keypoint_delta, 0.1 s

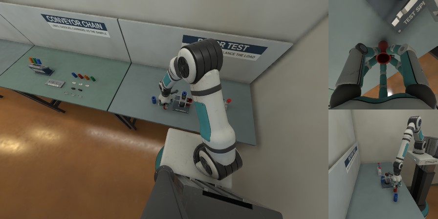R 11 823 442, 0 100 0, -46 0 -89, 32, tips 0 -24 146, 24 -8 146, 14 20 145, -14 19 145, -22 -7 145. Base. Camera 1723, 0 90 43, 100 0 0

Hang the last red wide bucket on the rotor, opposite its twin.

R500500500493499487506499513t500510496i486504493m493489494r507489494l511503495 B500500500
